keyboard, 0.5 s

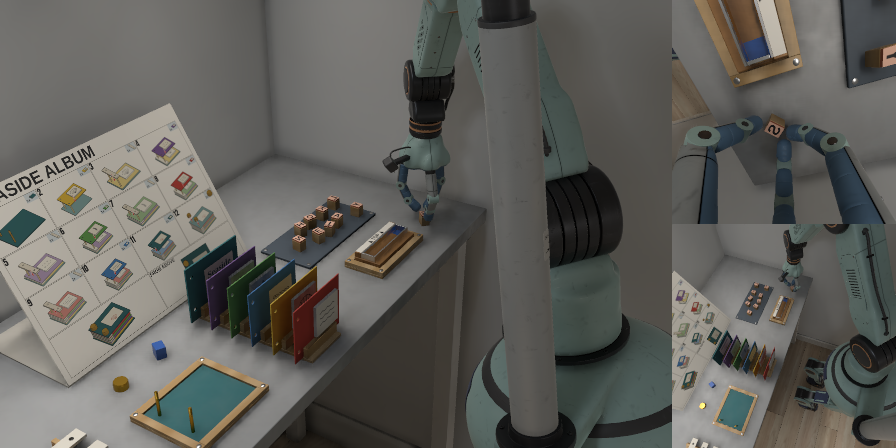R 149 745 1375, 0 100 0, -19 0 98, 24, tips 0 -36 146, 10 6 146, -10 6 147. Base. Camera 779, -1 49 87, 100 2 0

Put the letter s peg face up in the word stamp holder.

> f7 x5 thumb 0 3 1 index -2 -1 0 middle 2 -1 0
